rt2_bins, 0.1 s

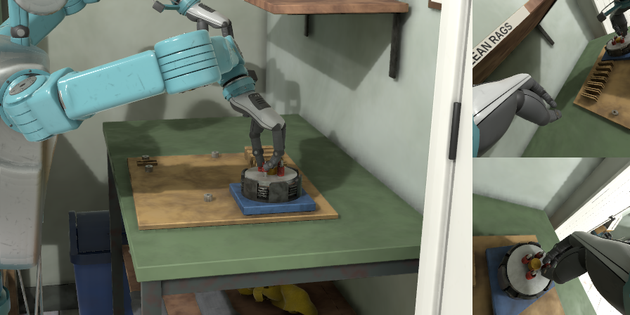R 548 -311 102, 0 0 -100, 36 -93 0, 7, tips 15 35 124, 24 56 126, 6 57 125. L 641 114 235, 13 -12 -98, -73 66 -18, 1, tips 16 -35 124, 16 -59 125, 7 -43 74. Base. Camera -154 -1614 561, 42 86 -29, 90 -44 1

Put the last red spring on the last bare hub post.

0 128 128 126 128 128 128 255 128 128 128 128 128 128 128 128 128 128 128 128 128 128 128 251 128 128 128 128 128 128 128 128 128 128 128 128
